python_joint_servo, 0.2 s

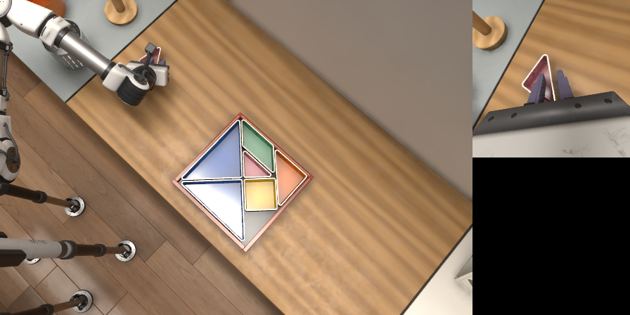R joints -44 105 106 130 127 90 -123, 721 -32 34, 60 36 -72, 51 -86 0, 24. Torso joints 524. Base. Camera 444 -572 1149, 18 15 -97, 64 -77 0
arm.servo_j([-0.760, 1.833, 1.855, 2.266, 2.225, 1.573, -2.139])
arm.gripper.move(0.024)
torso.move(0.524)
base.move(0.000, 0.000, 0.000)

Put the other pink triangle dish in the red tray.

arm.gripper.move(0.000)
